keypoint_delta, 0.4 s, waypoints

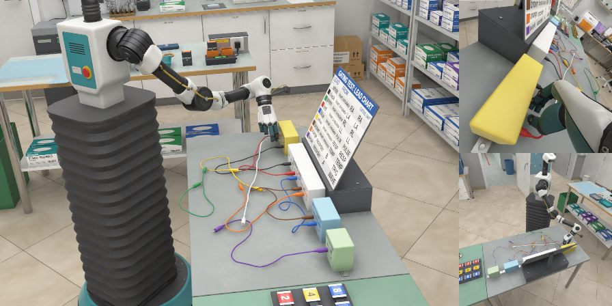R 129 928 2014, 9 100 0, 5 0 -100, 7, tips 15 35 124, 24 57 126, 7 58 124, -10 43 55, -22 42 51. Base. Camera 969, -3 44 90, 100 6 0

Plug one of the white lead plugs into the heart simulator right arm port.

R509498502500501494500501508t503521492i498489496m499490495r500500500l500500500 B500500500
